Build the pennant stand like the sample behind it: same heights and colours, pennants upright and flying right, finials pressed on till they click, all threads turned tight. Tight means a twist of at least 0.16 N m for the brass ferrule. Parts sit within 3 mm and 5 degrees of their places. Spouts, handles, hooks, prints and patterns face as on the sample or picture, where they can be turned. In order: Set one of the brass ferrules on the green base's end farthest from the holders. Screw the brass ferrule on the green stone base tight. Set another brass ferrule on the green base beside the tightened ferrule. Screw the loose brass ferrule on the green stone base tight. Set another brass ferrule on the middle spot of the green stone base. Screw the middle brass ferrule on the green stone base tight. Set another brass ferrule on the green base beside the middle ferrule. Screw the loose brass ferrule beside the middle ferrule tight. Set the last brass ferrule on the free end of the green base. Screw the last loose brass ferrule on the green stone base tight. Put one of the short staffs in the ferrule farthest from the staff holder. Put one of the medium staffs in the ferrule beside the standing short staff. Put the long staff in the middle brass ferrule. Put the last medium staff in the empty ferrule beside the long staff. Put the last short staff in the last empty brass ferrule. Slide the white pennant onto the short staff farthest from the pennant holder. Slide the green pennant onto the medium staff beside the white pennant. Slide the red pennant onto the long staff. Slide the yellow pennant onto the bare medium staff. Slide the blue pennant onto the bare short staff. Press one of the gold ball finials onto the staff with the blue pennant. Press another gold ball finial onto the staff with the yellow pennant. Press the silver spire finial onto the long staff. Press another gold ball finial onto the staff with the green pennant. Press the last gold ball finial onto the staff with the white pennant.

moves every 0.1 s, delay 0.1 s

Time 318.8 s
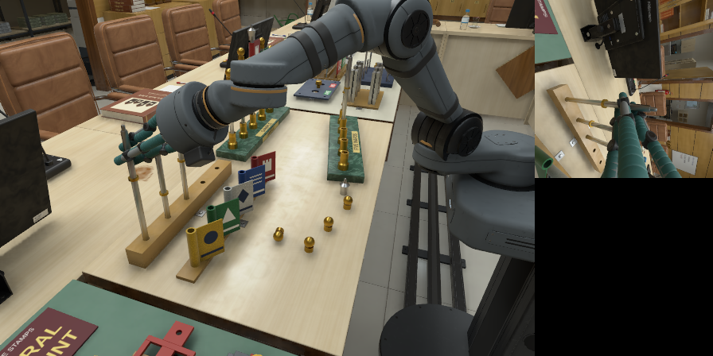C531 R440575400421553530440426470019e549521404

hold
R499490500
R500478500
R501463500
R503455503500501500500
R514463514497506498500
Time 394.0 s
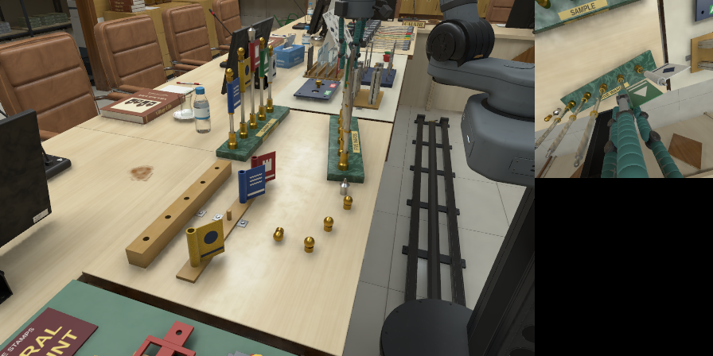C531 R565570538499600501491499600029e592474490

R500492500
R500481500
R498468500
R494461501500501500505
R479464503500504500500
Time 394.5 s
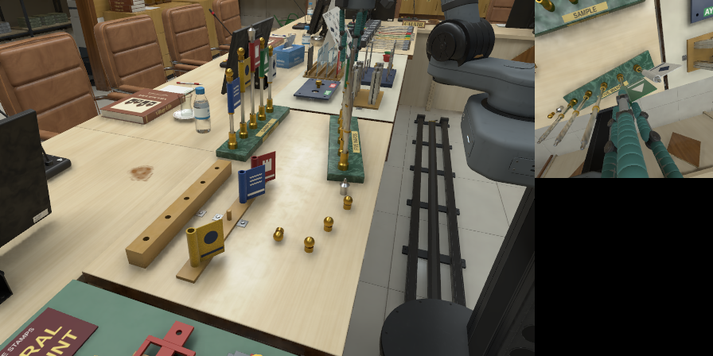C531 R564562538499600501491499600029e593473488

R464472503499507500500
R456483499499509500500
R457493494500510500500
R462504483500510500500
R467513473500509500500
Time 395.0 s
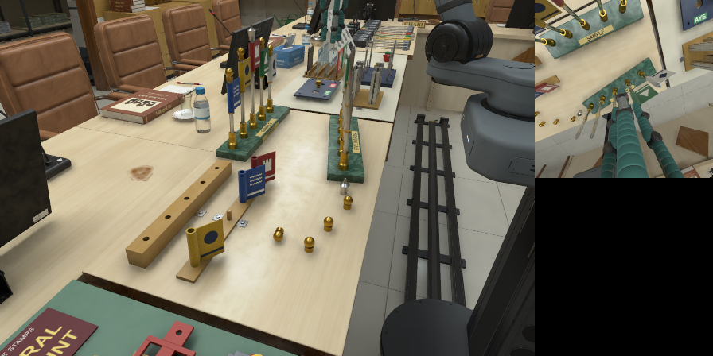C531 R547549538499600501503500600034e584477491

R472521465500509500500
R474525462500510501500
R475527460500510501500
R475527461500509500500
R475527460500509500500
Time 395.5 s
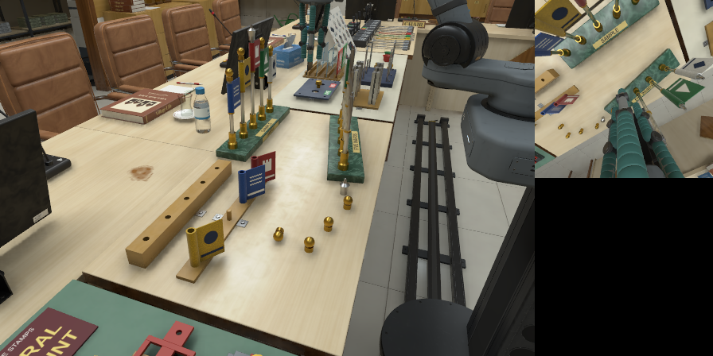C531 R532560520500600500521500598034e575477481

R475527460500510500500
R475526460500510501500
R475526461500509501500
R476527461500509500500
R475527461500510500500
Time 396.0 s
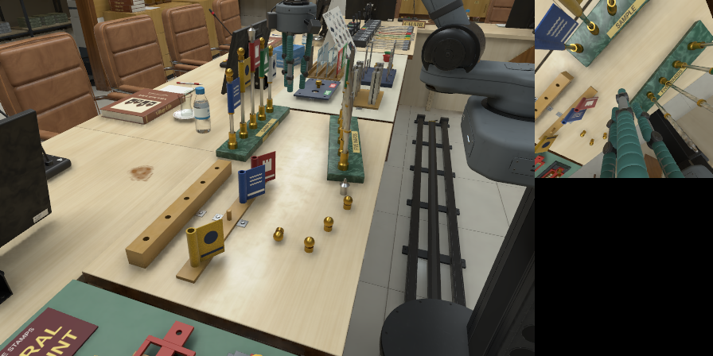C531 R518575499500600500538500593034e564479470

R475527460500510501500
R475527460500509501500
R476527461500509501500
R475526462500509501500
R476525462499509501500
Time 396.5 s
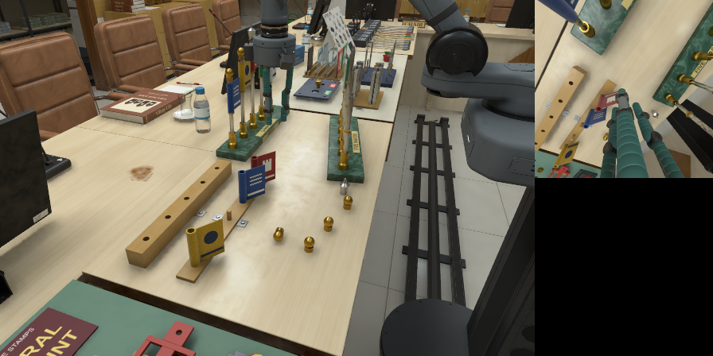C531 R505590478500600501554499584034e551485459

R478524464499509500500
R482519472500507500500
R488513481500504501500
R494506490500502501500
R498502497500501501500
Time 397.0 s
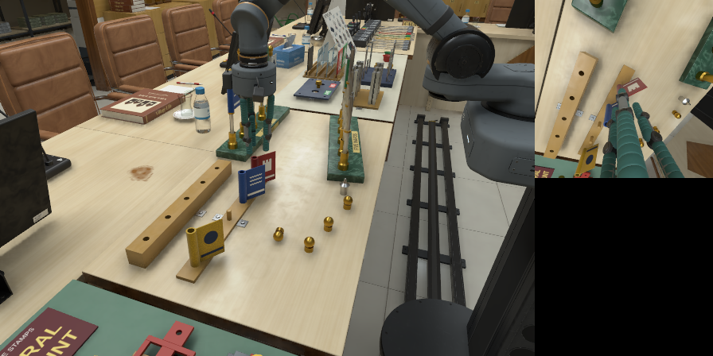C531 R494601461501600500565499576034e541494450

hold
R500500500
hold
R500500500
R500501500
R499504500
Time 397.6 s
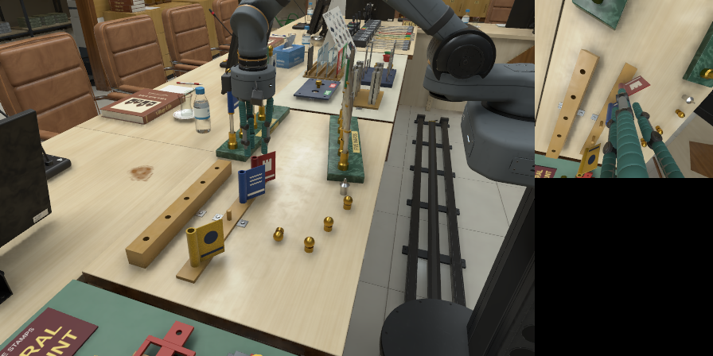C531 R494602461500600500565500576034e541494450

R499509500
R499514500500501500500
R500518500
R500518500
R500515500
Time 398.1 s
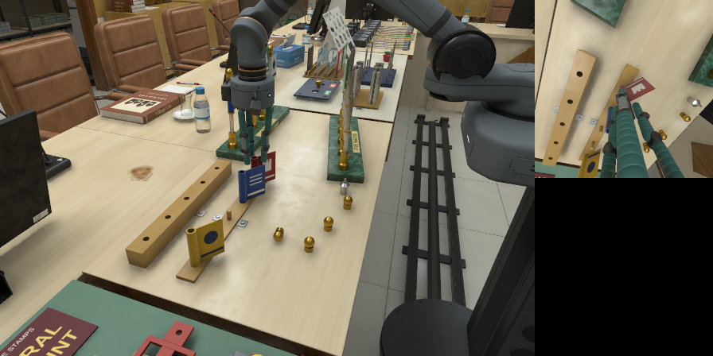C531 R494609461500600500566500575034e538498451

R500511500
R500508500
R500504500
hold
R500500500
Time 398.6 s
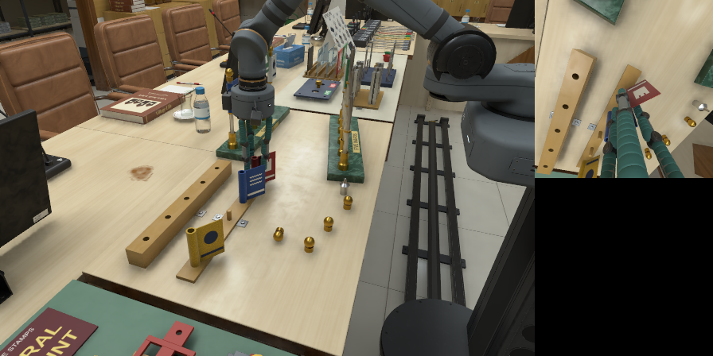C531 R494613461500600500566500575034e536500451

R500500500500500500480
hold
hold
hold
hold
hold
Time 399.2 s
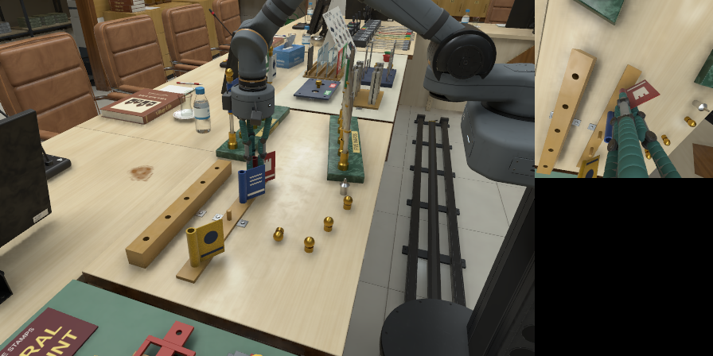C531 R494613461500600500566500575017e536500451

R500500500500500500496
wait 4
R500491500
R500479500
R501465501
R504457504500499500500
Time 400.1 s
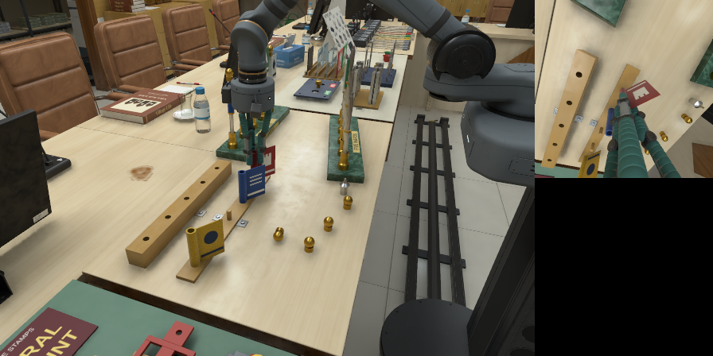C531 R494607461500600500566500575017e538497450

R514456512500495500500
R525460521499492499500
R531463527499490499500
R532464528500489499500
R532464527500489499500
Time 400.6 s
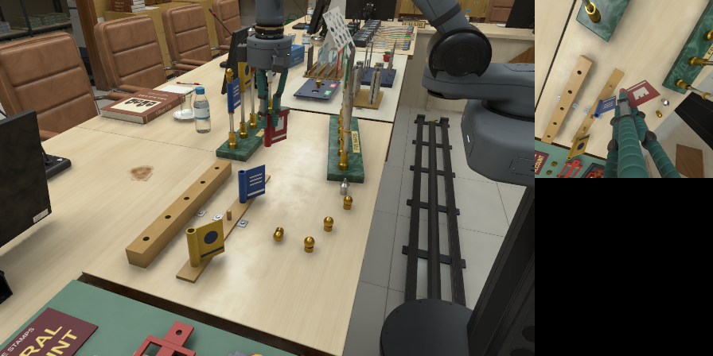C531 R506583471499600500555501584017e556481455

R532464527500490498500
R533464528500490498500
R532464528500489499500
R532464528500489499500
R532464528500489498500
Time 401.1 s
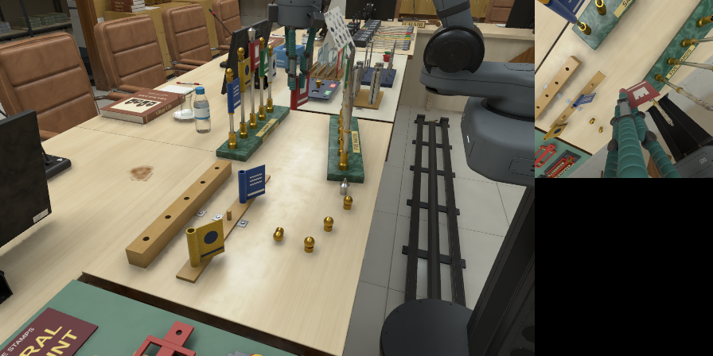C531 R523563486499600500537501593017e574473460

R532464528500490498500
R532464528500490499500
R532464528500489499500
R532464527500489499500
R532464527500489499500
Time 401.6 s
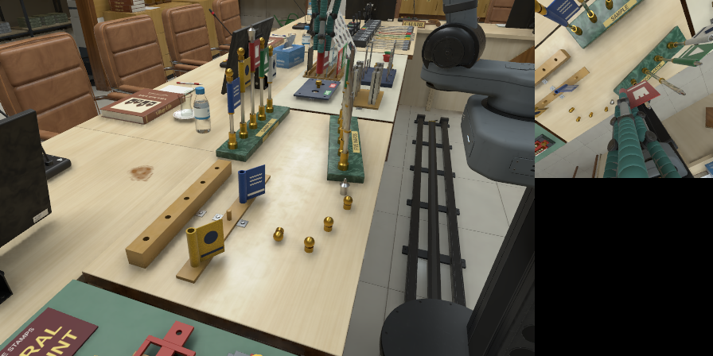C531 R538546499499600500520500598017e585470464

R532464528500490499500
R532464528499490499500
R531465528499489499500
R529469527500490499500
R526477523500491499500
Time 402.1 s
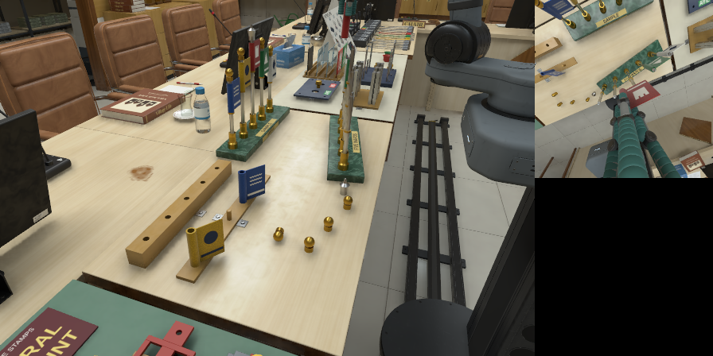C531 R555527513499600500501500600017e594469471

R517492514500492499500
R507506507500494499500
R501510502
hold
R500501501
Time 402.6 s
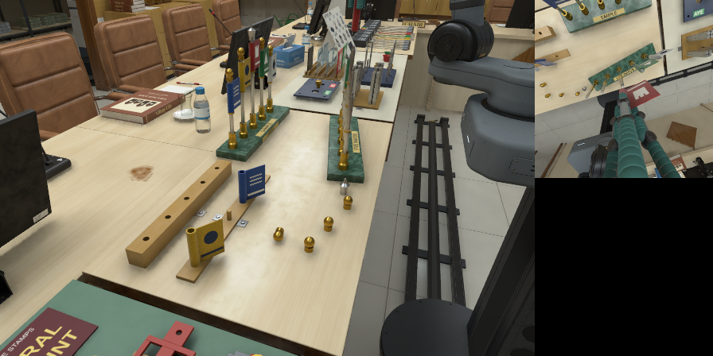C531 R561525518500600500491500600017e597469476

hold
hold
R500500500500499500500
hold
hold
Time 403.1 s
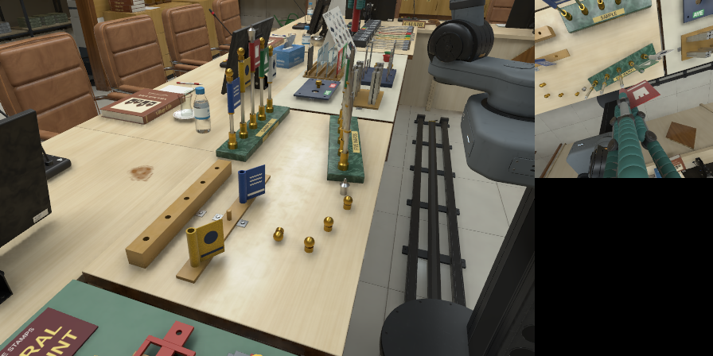C531 R561525518500600500490500600017e598469476

hold
R500502500
R500505500500501500500
R501505500
R501505500
R501505500
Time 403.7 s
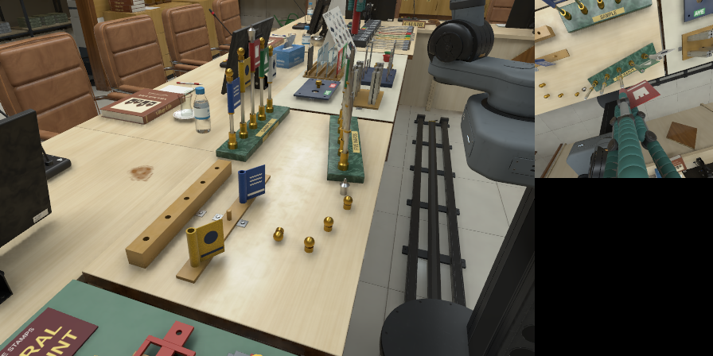C531 R561527518500600500491500600017e598469475

R500505500
R500505500
R501505500e498500496
R501505500500501500500
R500505499
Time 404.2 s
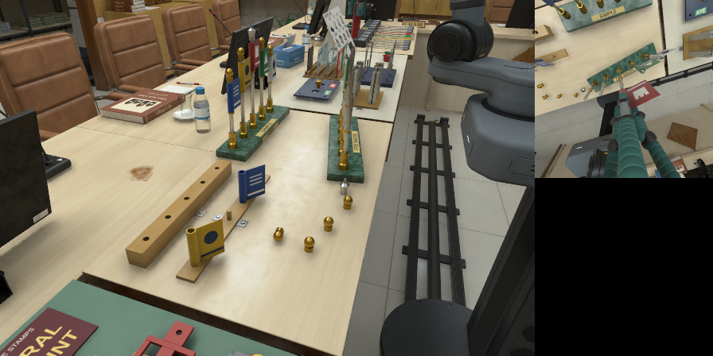C531 R562530518500600500491500600017e598469474

R500505500
R501505500
R501505500
R500505500
R500505500
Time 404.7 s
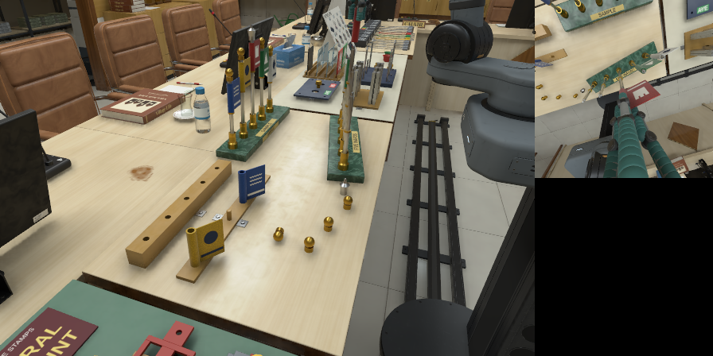C531 R562533518500600500492500600017e598469473

R500505500
R500504500
R500505500
R500505500
R500505500
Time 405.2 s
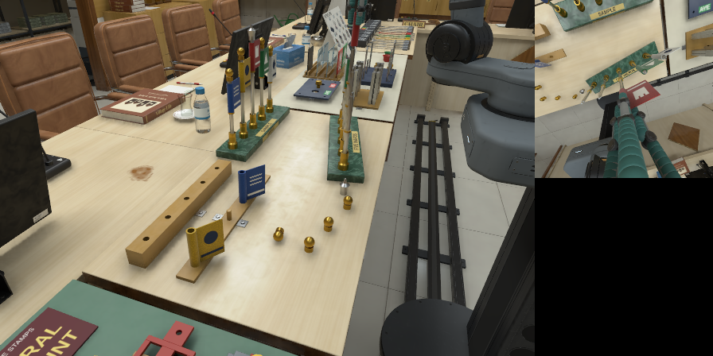C531 R562535518500600500492500600017e598469473

R500505500
R500505500
R500505500
R500504500
R500502500
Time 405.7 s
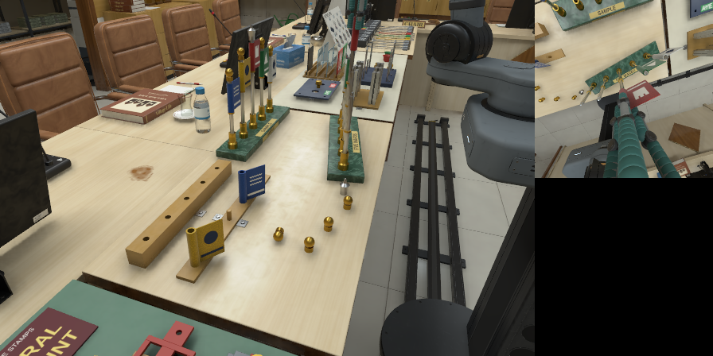C531 R562538518500600500492500600017e598469473

hold
hold
R499505500
R499512499
R499519499
